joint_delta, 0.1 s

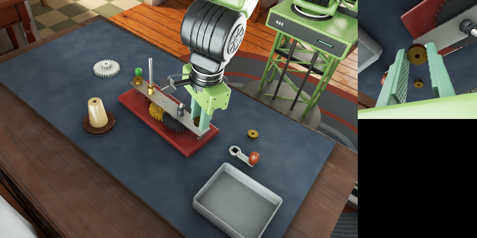R joints -9 44 90 0 46 -155, 923 138 104, 0 0 -100, -28 -96 0, 26. Torso joints 582. Camera 1302 413 606, -51 -46 -73, -71 71 5

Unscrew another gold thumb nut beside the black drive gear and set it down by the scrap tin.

R497522458500520663474
